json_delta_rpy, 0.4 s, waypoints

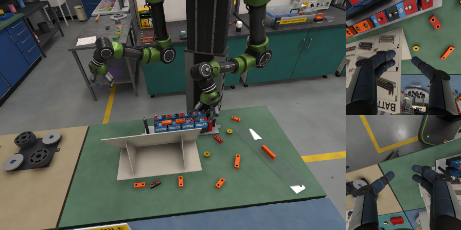R 340 -439 265, 0 0 -100, -31 95 0, 38, tips 0 -28 146, 12 26 147, -12 26 146. L 317 129 186, 30 -13 -94, -11 98 -17, 33, tips 0 26 145, 12 -25 146, -12 -24 146. Base. Camera 973 317 859, -64 -35 -69, -42 91 -7

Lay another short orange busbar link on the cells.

{"right": {"position": {"x": 0.3, "y": -0.3, "z": -0.2}, "rotation": {"roll": 0.0, "pitch": 0.1, "yaw": 0.0}, "thumb": {"thumb_x": 0.0, "thumb_y": 0.1, "thumb_z": 0.0}, "index": {"index_x": 0.0, "index_y": 0.1, "index_z": -0.1}, "middle": {"middle_x": 0.0, "middle_y": 0.1, "middle_z": -0.1}}, "left": {"position": {"x": 30.5, "y": 58.6, "z": 6.7}, "rotation": {"roll": -9.5, "pitch": -3.7, "yaw": 30.5}, "grip": 0.27, "thumb": {"thumb_x": 0.0, "thumb_y": -0.5, "thumb_z": -0.5}, "index": {"index_x": 0.0, "index_y": -0.1, "index_z": -0.1}, "middle": {"middle_x": 0.0, "middle_y": 0.0, "middle_z": -0.7}}, "base": {"forward": 0.1, "left": -0.1, "turn_left": 0.0}}
